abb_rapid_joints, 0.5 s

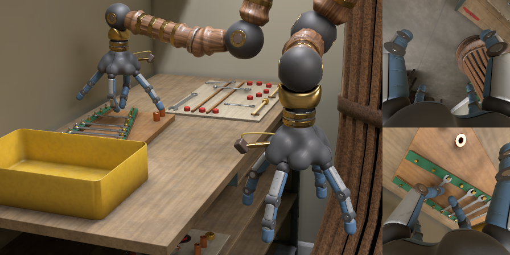R joints -5 16 59 94 -13 -99 -100, 483 -608 85, 4 -4 -100, 71 71 0, 19, tips 0 -19 179, 139 0 163, 0 20 179, -140 0 163. L joints -70 37 113 114 -33 -96 64, 476 328 105, 0 0 -100, 44 -90 0, 195, tips 0 110 179, 110 0 179, 0 -110 179, -110 0 179. Torso joints 591. Base. Camera 1157 1236 653, -43 -85 -32, -89 46 -2
T_ROB_R: MoveAbsJ [-5.5,15.8,58.9,93.9,-13.0,-98.7,-100.1], vmax, fine, tool0;
T_ROB_R: g_MoveTo 19.4;
T_ROB_R: Set_thumb [0.0,-19.5,178.6];
T_ROB_R: Set_index [139.0,-0.1,163.0];
T_ROB_R: Set_middle [0.0,19.5,179.0];
T_ROB_R: Set_ring [-139.9,0.0,163.0];
T_ROB_L: MoveAbsJ [-69.8,36.6,113.3,113.6,-33.4,-96.3,63.8], vmax, fine, tool0;
T_ROB_L: g_MoveTo 195.4;
T_ROB_L: Set_thumb [0.0,109.7,178.8];
T_ROB_L: Set_index [109.8,0.0,178.8];
T_ROB_L: Set_middle [0.0,-109.8,178.8];
T_ROB_L: Set_ring [-109.8,0.0,178.8];
Set_torso [590.6];
Set_base [0.0,0.0,0.0];

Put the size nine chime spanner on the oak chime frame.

T_ROB_R: MoveAbsJ [5.0,13.2,60.3,97.7,-11.2,-103.1,-112.1], vmax, fine, tool0;
T_ROB_R: g_MoveTo 19.6;
T_ROB_R: Set_thumb [0.0,-19.3,178.2];
T_ROB_R: Set_index [145.4,-0.1,158.1];
T_ROB_R: Set_middle [0.0,19.4,179.1];
T_ROB_R: Set_ring [-145.6,0.0,157.5];
T_ROB_L: MoveAbsJ [-69.7,36.6,113.2,113.5,-33.4,-96.3,63.8], vmax, fine, tool0;
Set_base [0.0,-0.2,0.0];
